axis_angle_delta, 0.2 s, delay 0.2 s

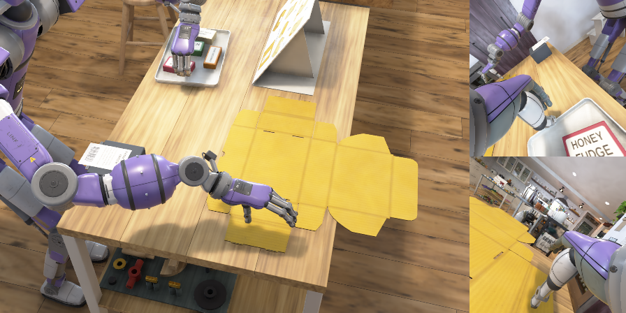R 764 -189 55, 44 0 -90, 90 0 44, 96, tips 15 -12 123, 21 106 124, 4 106 125, -13 107 122. L 397 286 68, 0 0 -100, -3 100 0, 20, tips 15 -29 124, 21 -65 125, 5 -64 125, -12 -65 121. Base. Camera 863 -976 1088, -16 67 -72, 97 24 1

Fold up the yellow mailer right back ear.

right position: 0.0 0.0 0.0; thumb: 0.0 0.0 0.0; index: 0.0 0.0 0.0; middle: 0.0 0.0 0.0; ring: 0.0 0.0 0.0
left position: 0.0 0.0 3.2; rotation: -0.37 0.92 -0.09 0.2; gripper: 2.0; thumb: 0.0 0.0 0.0; index: 0.0 0.0 0.0; middle: 0.0 0.0 0.0; ring: 0.0 0.1 0.0
base: 0.0 0.0 0.0
